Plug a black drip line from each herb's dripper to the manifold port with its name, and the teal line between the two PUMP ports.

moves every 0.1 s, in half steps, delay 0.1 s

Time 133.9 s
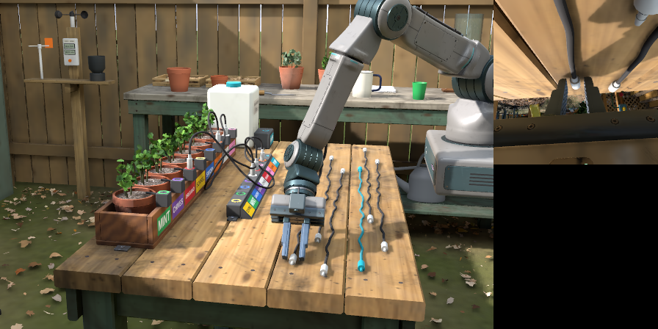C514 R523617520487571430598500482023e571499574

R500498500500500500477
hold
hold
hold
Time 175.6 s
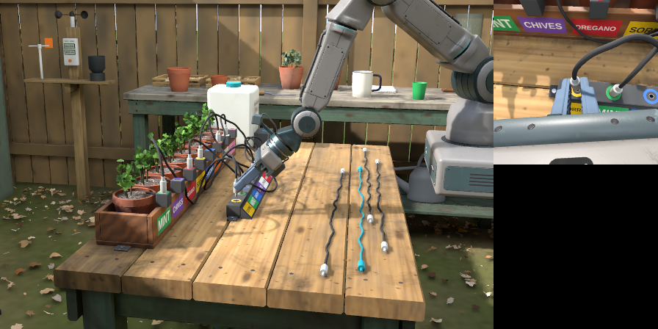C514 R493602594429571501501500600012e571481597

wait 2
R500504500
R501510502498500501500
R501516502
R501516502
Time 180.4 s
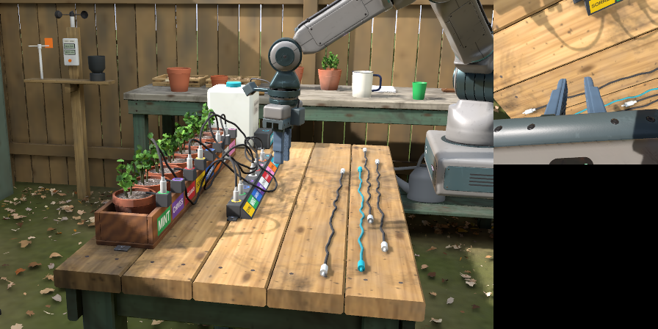C514 R519578563501600500548500588023e596478563

R527500450482528476500
R526500451483528478500
R526498451482530479500
R526498451481532482500
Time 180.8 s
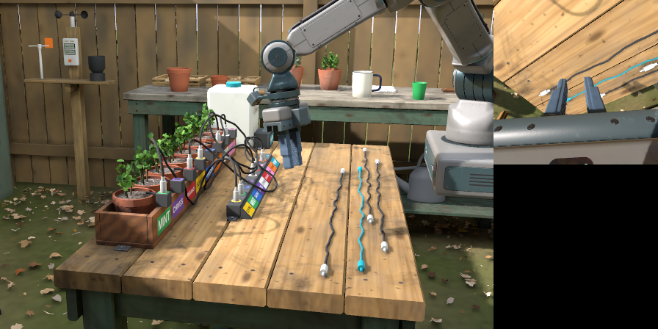C514 R526578552518597484567500575023e592480564

R526502451481532484500
R524508452481532484500
R523514453482532486500
R520522460480534487500
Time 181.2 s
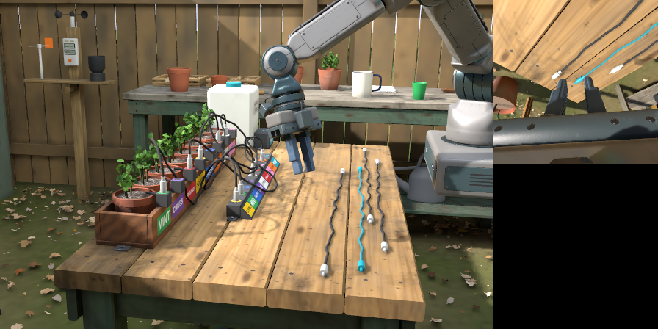C514 R531580542523592467582500557023e591480565

R520530463480534490500
R518536467481536492500e496506498
R515538469482536493500e496506495
R513540470484536495500
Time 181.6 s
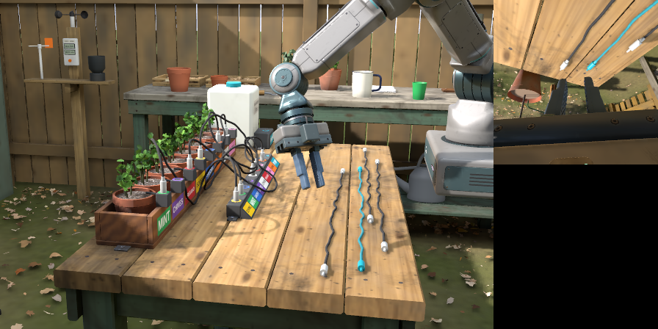C514 R535587534519585450594500535023e590481565

R513538473482536496500
R513540473483536498500
R513538473484538499500
R514538472484538499500e501508492
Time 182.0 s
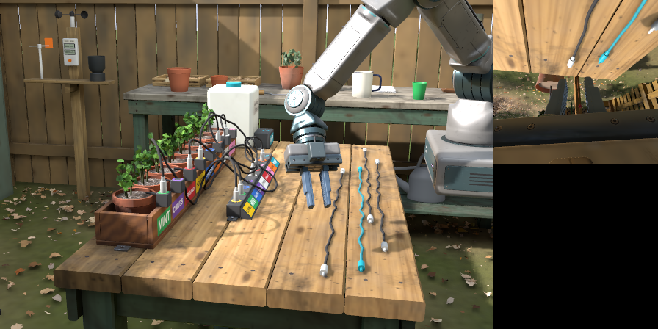C514 R537594529508578438599500513023e589481566

R511538472486538501500
R509548468488534501500
R506554468490530503500
R503550473494520502500
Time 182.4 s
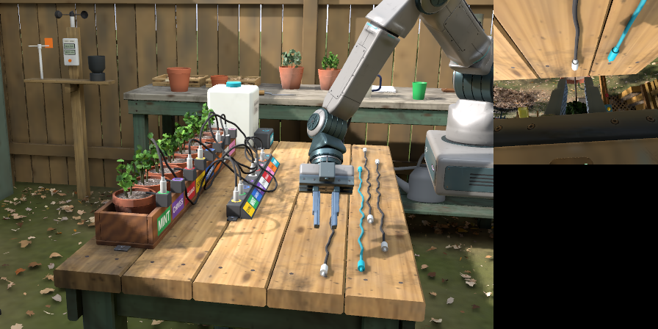C514 R539604522489572431599500485023e588486562

R500540480
R498522487
hold
hold
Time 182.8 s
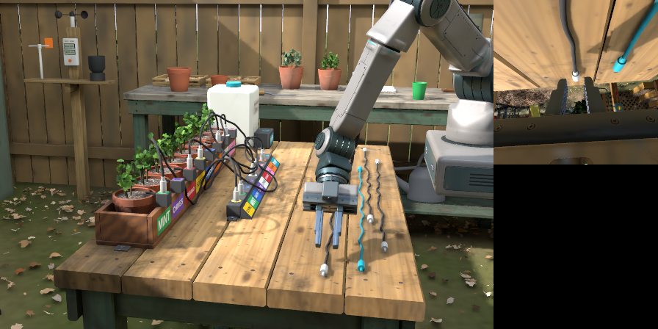C514 R539610519486571431598500481023e587490560

hold
hold
R495504484499502498500e503510488
R492512466
R491522452500502500500
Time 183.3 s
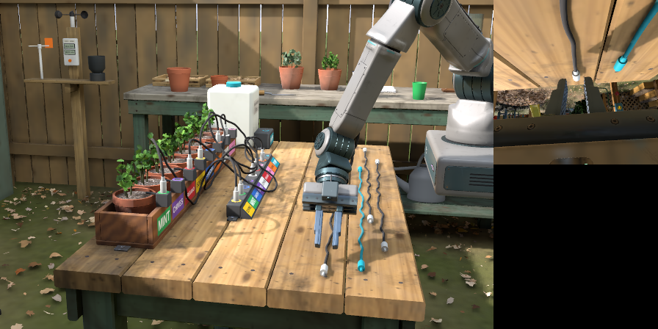C514 R539610518486571431598500480023e588491559

R493528453498502501500
R494526465
R496526481
R497514492
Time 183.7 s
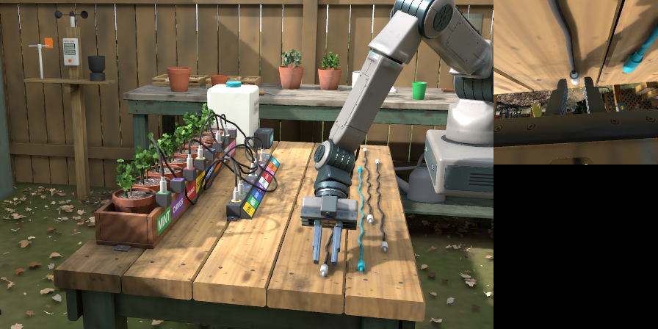C514 R537616509485570430598500479023e587498555

hold
hold
R501500502500500500477
hold
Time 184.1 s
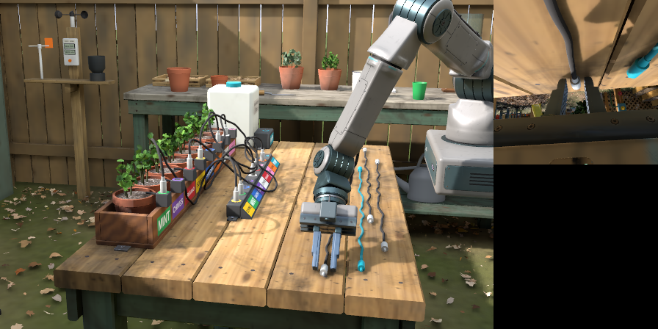C514 R537617508485570430598500479013e587499554

hold
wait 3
R498480501
R495458506503500500500
R483432518512496499500e520444520
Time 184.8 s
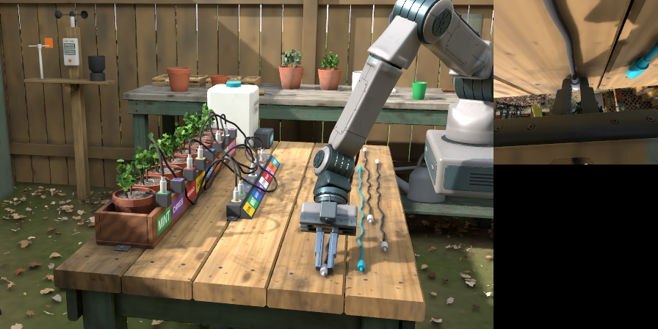C514 R537616508485570430598500479012e587498555

R475420526521492495500e523438525
R470420530530490493500e527444520
R468426531535488494500e530460507
R467432529536486495500e531478492
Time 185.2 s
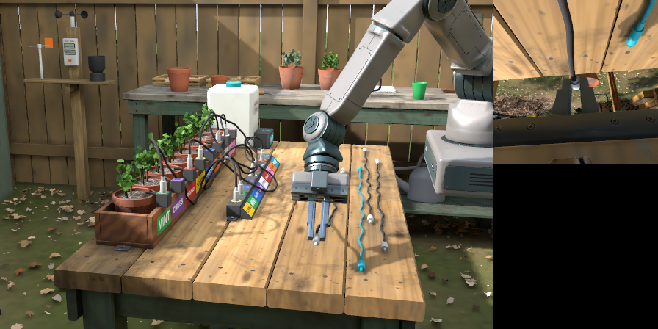C514 R532599514491581442599499485012e593484559

R465432531538484497500
R468432531538482497500
R468432531539482499500
R468432531539482499500
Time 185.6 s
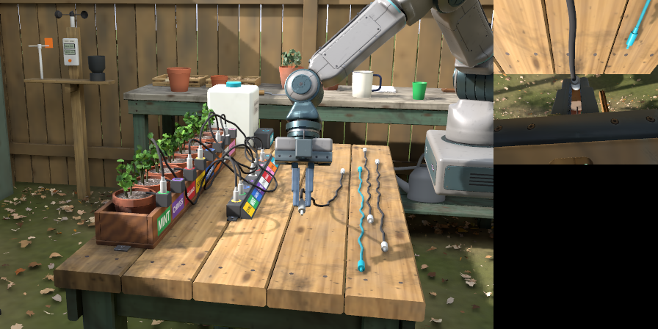C514 R525585520499593464600500496012e598483556

R468434531537482500500
R463436535536480501500
R459444538535478504500
R453460545534476505500
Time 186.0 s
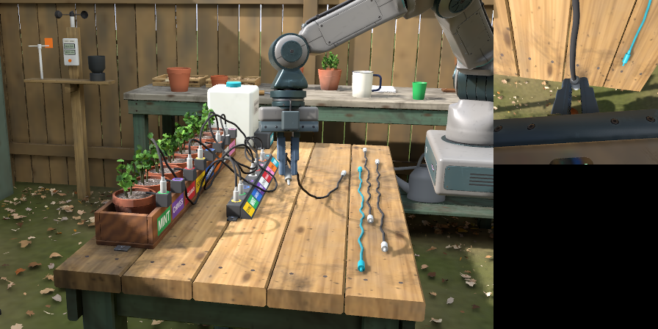C514 R517571527501599489599500510012e596487554

R449478548532476506500
R445490553532476506500
R443494555530474507500
R445496553529474509500e478536497
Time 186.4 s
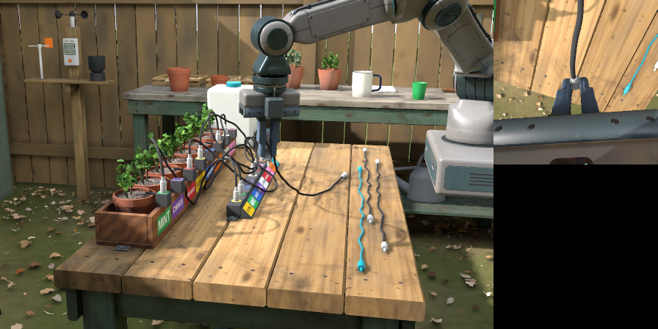C514 R508567535498599510597500525012e592492554

R446498555527472510500e484532495
R446498555526470511500
R446496555524470512500
R446496555524470515500
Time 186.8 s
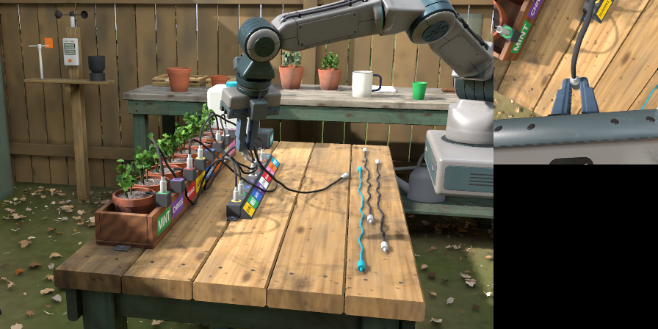C514 R496567546487595527590500544012e588499554

R446498555522468516500
R449498555521468515500
R449498555518468514500
R449498555516466515500
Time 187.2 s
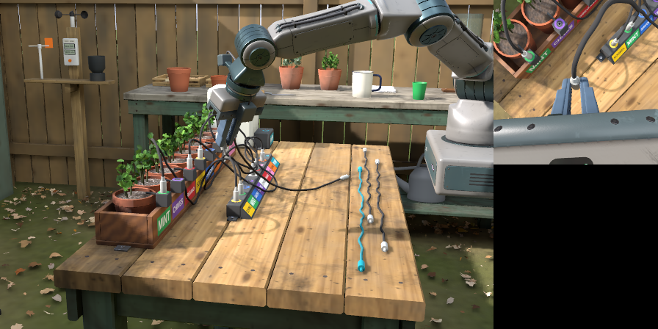C514 R484566559469587537576500565012e587499554

R449500555515464516500
R451504554512464516500
R452512553511464514500
R457528549509464516500
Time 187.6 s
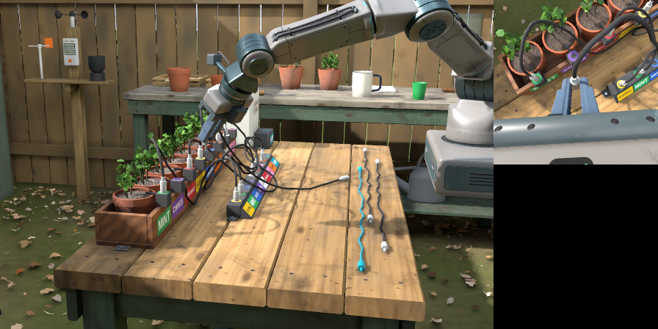C514 R473567570450579535558500582012e586496556

R459544543508464514500
R457560532506468511500
R452568526504474509500
R458560517502486506500
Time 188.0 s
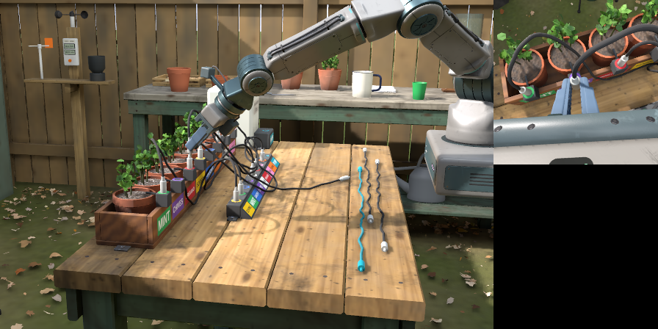C514 R466575577437573527539500592012e582496560

R469540508
R484518502
hold
hold
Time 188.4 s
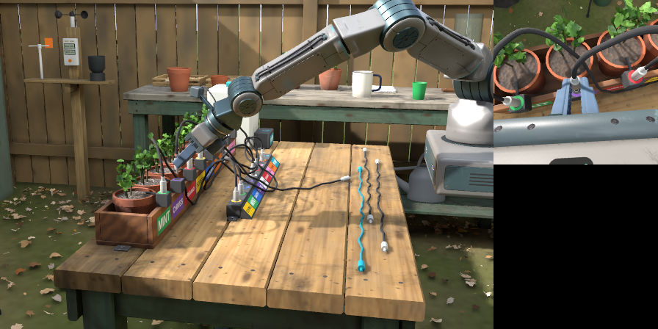C514 R459584580434571523533500594012e576503564

hold
hold
R502506499500500503500
R500514497502500506500
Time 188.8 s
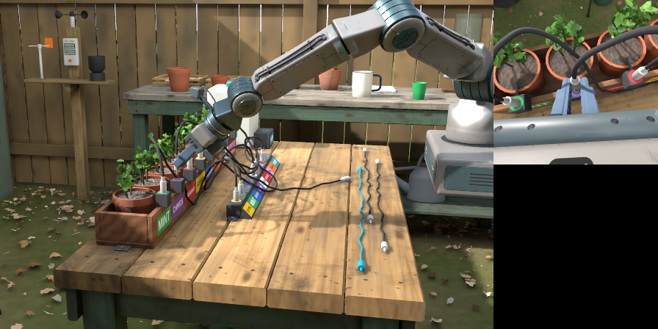C514 R459584580433571523533500594012e576503563

R502518499
R502516499
R500516500499500498500
R500522500
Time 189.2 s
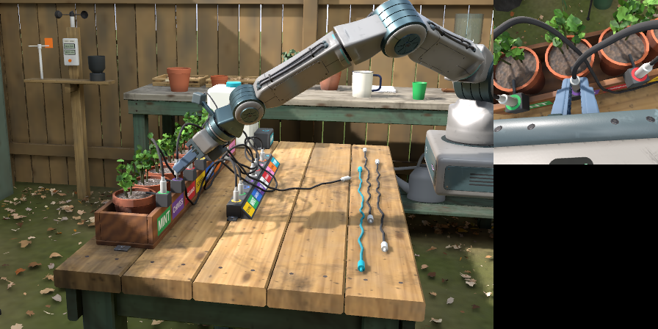C514 R459588579432569524533500594012e576506562

R502534499499500496500
R502546499500500493500
R503548498498500491500
R504556499497500490500
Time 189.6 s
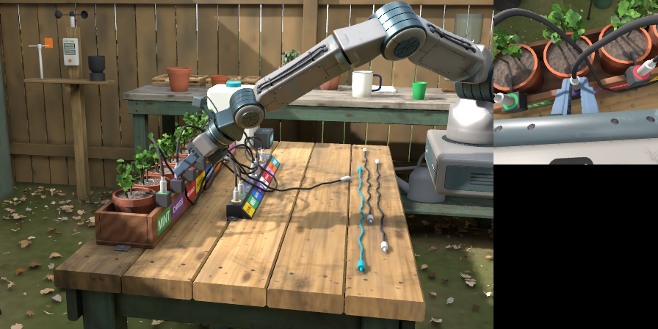C514 R459589580431569524533500594012e575508561

hold
R504544499
R503532500498500491500
R502516499501500494500
